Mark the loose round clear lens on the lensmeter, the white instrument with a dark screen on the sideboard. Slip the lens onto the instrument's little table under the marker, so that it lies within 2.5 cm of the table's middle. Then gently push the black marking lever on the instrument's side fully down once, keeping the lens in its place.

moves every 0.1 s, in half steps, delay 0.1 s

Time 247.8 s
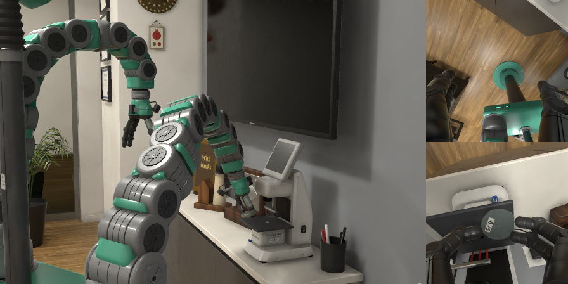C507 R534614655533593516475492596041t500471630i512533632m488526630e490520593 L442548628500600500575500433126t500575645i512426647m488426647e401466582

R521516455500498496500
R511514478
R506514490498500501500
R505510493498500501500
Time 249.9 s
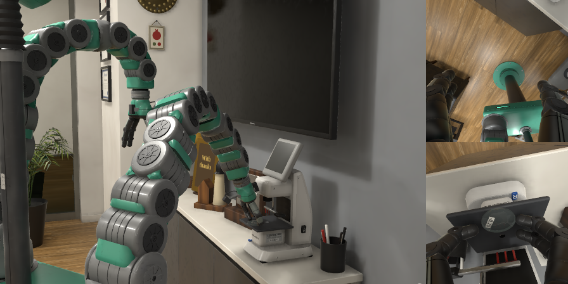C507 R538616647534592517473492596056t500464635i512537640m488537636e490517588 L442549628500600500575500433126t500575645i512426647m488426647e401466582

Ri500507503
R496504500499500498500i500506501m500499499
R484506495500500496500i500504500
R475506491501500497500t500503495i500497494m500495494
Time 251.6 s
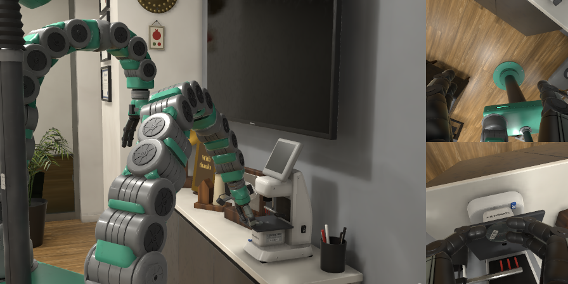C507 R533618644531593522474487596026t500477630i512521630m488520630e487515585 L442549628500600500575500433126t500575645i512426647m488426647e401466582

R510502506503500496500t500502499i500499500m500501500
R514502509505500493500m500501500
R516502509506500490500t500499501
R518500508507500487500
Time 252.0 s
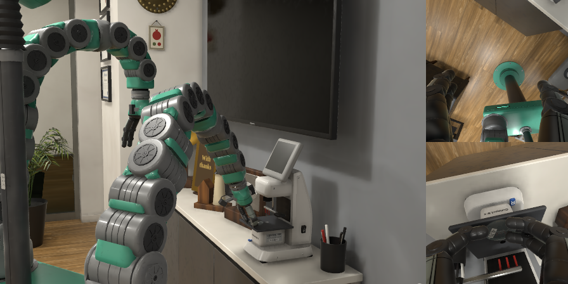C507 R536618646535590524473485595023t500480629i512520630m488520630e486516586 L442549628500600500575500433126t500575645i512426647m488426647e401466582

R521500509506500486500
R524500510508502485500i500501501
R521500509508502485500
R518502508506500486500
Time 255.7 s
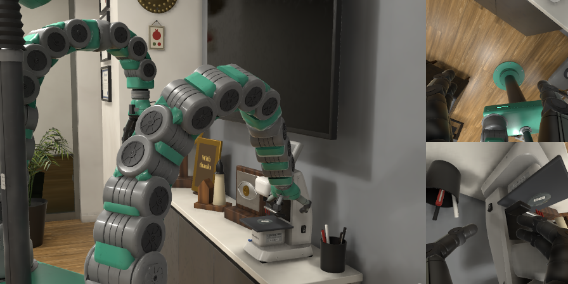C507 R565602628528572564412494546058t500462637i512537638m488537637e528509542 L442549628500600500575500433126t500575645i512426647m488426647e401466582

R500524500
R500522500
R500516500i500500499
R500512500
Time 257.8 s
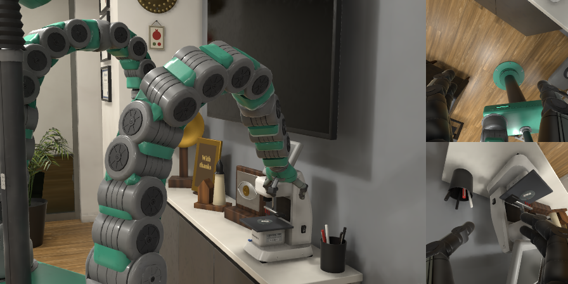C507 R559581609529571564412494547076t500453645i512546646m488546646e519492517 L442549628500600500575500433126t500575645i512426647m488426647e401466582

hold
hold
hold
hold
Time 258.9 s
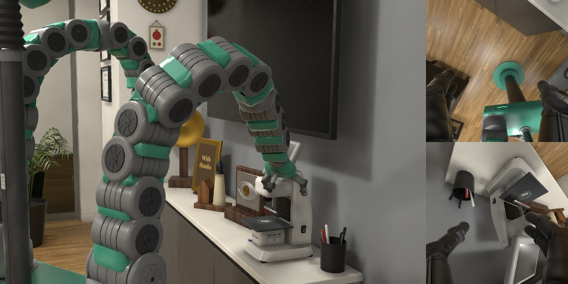C507 R558579607528572564412493546089t500446645i512552647m488553647e519492515 L442549628500600500575500433126t500575645i512426647m488426647e401466582

done
